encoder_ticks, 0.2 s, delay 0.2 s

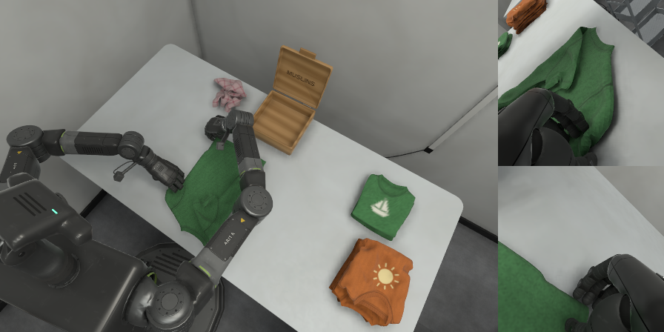R joints 80 16 -74 49 100 -63 -58, 628 -46 15, 0 0 -100, 15 99 0, 25, tips 15 27 124, 21 66 125, 4 67 125, -12 65 122, -28 67 109. L joints 76 40 -86 110 91 -55 -36, 389 39 16, 0 0 -100, 16 99 0, 27, tips 15 -26 124, 21 -68 125, 4 -68 125, -13 -67 122, -28 -69 109. Torso joints 187. Base. Camera 132 -381 1072, 38 15 -91, 36 -93 -1
2961,2228,1202,2610,3189,1326,1384,25,15,27,124,21,66,125,4,67,125,-12,65,122,-28,67,109,2917,2501,1072,3301,3083,1428,1636,27,15,-26,124,21,-68,125,4,-68,125,-13,-67,122,-28,-69,109,187,0,0,2048

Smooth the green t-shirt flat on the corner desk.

2956,2235,1205,2614,3190,1326,1380,0,17,55,115,21,53,121,4,58,123,-12,62,122,-28,63,109,2917,2493,1069,3299,3075,1427,1645,0,18,-54,115,20,-53,121,4,-62,123,-13,-64,122,-27,-66,109,186,0,0,2048
